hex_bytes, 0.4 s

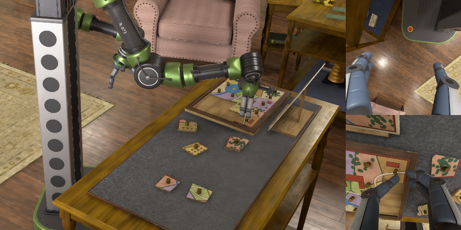R 330 957 1614, 0 100 0, -30 1 -95, 16, tips 0 -17 146, 12 16 147, -12 16 147. L -140 1087 2024, 16 99 -1, -99 16 4, 126, tips 0 75 145, 12 -74 147, -12 -74 147. Base. Camera 1826, 3 52 85, 100 -6 0

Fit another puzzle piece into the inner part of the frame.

77CCFB8017EE7FAA1CE0C8008008008008008008008008008048017FE800800800000800800800800800800800800800800800800
